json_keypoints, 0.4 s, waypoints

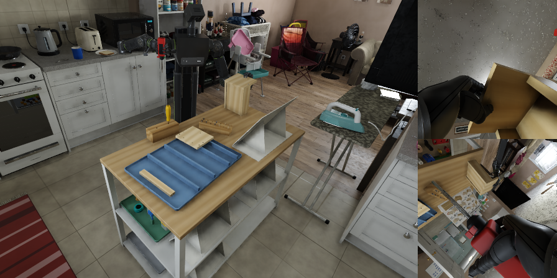R 486 -287 1219, 100 5 -4, -5 99 -10, 31, tips 13 -3 105, 21 44 100, 4 38 100, -12 40 99, -24 48 90. L 536 286 1035, 83 -56 4, 6 1 -100, 8, tips 12 -36 101, 20 -56 107, 5 -56 106, -9 -36 47, -18 -35 43. Base. Camera 2029 -511 1646, -77 29 -57, 30 95 7
{"right": {"points": [365.8, -292.5, 1223.8, 486.8, -312.5, 1221.5, 484.2, -261.4, 1216.1], "thumb": [13.3, -2.8, 105.5], "index": [21.3, 44.4, 99.9], "middle": [3.8, 38.1, 99.9], "ring": [-12.1, 39.8, 98.8], "little": [-23.7, 47.8, 89.5]}, "left": {"points": [437.1, 353.8, 1030.6, 537.0, 286.5, 1021.7, 535.5, 286.2, 1049.1], "thumb": [11.5, -36.1, 101.1], "index": [20.1, -56.0, 106.6], "middle": [4.6, -56.5, 106.3], "ring": [-8.5, -35.8, 46.7], "little": [-18.2, -34.8, 43.0]}, "base": [0.0, 0.0, 0.000]}

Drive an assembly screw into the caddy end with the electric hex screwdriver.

{"right": {"points": [367.1, -292.8, 1224.3, 487.8, -305.4, 1220.6, 486.0, -269.1, 1216.9], "thumb": [10.6, 23.3, 106.8], "index": [16.3, 31.6, 92.8], "middle": [4.6, 31.4, 94.8], "ring": [-8.5, 31.6, 93.2], "little": [-20.3, 41.5, 86.5]}, "left": {"points": [433.0, 362.8, 1008.3, 532.1, 294.4, 1008.6, 530.6, 295.3, 1028.6], "thumb": [19.2, -68.3, 77.0], "index": [15.7, -26.2, 93.0], "middle": [4.0, -28.9, 91.8], "ring": [-9.0, -35.4, 47.0], "little": [-17.7, -34.0, 43.7]}, "base": [0.0, 0.1, 0.001]}
